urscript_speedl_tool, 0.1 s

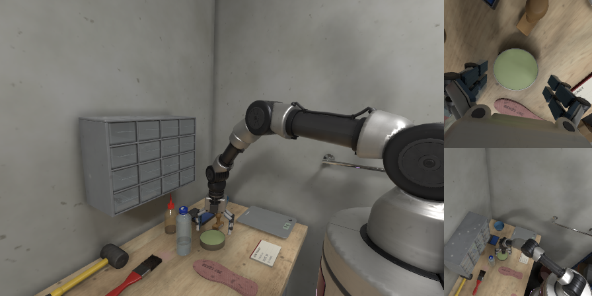R -17 515 795, -3 100 3, 99 3 -15, 120. Camera 575, 1 19 98, 100 -3 0

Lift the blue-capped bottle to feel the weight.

speedl(in_tool([-0.024, 0.041, -0.088, 0.19, 0.26, -0.61]), a=5)
rq_move(0)
